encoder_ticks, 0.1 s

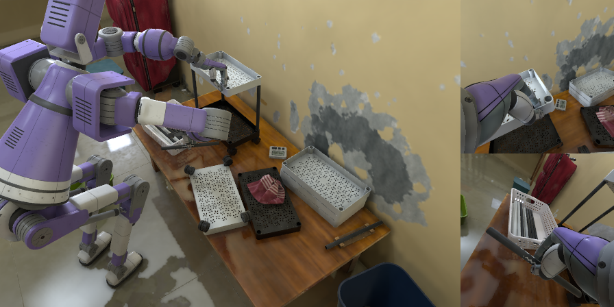R joints 113 59 -116 114 24 -25 49, 471 -156 106, 0 1 -100, 71 71 0, 10, tips 14 35 124, 20 59 125, 5 60 125, -12 60 121. L joints 131 -3 -91 68 67 -47 61, 626 -245 352, -12 -35 -93, -90 43 -5, 0, tips 15 -37 124, 21 -49 125, 4 -49 124, -12 -48 120. Torso joints 128. Base. Camera -369 -972 1164, 59 42 -69, 56 -83 -3
3331,2718,726,3345,2323,1762,2611,10,14,35,124,20,59,125,5,60,125,-12,60,121,3536,2010,1011,2821,2815,1514,2739,0,15,-37,124,21,-49,125,4,-49,124,-12,-48,120,128,0,0,2048

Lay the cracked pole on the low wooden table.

3245,2679,759,3265,2253,1793,2641,0,16,63,111,20,41,118,5,51,122,-12,57,120,3536,2010,1011,2821,2815,1514,2738,0,18,-67,110,18,-26,113,4,-46,123,-11,-44,118,128,0,0,2048
